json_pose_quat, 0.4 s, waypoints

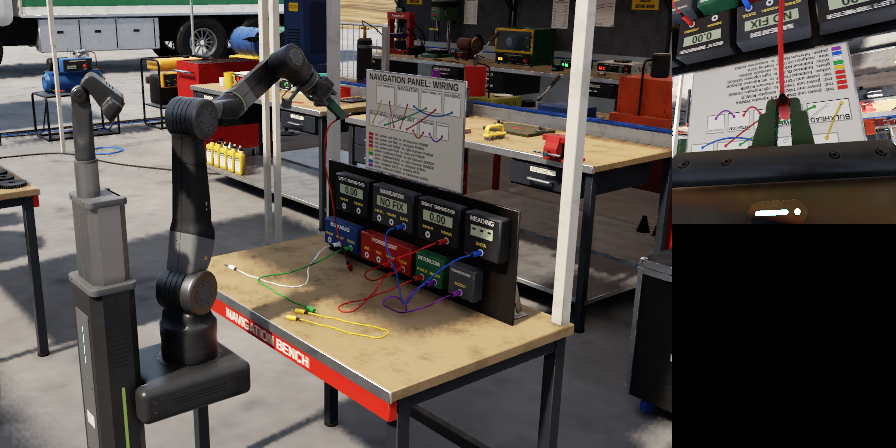R 603 78 528, 71 -12 -70, 17 99 0, 12. Base. Camera -794 -1802 878, 57 77 -28, 81 -59 0
{"arm": {"position": [0.603, 0.078, 0.528], "rotation": [0.387, 0.080, 0.918, -0.033], "gripper": 0.012}, "base": [0.000, 0.000, 0.000]}

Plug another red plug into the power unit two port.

{"arm": {"position": [0.598, 0.073, 0.600], "rotation": [0.408, 0.001, 0.913, -0.001], "gripper": 0.000}}
